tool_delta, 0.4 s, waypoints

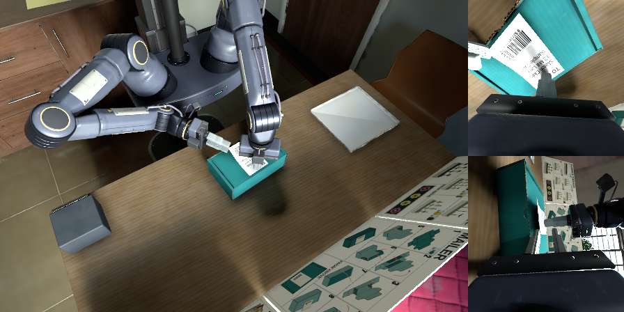R -10 745 505, 92 17 -37, 11 -98 -16, 24. L 88 761 447, 2 100 -2, 99 -2 -14, 0. Base. Camera 847, 2 85 53, 100 -2 0

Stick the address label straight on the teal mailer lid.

R434501455487518490500 L505496492500500500501 B500500500
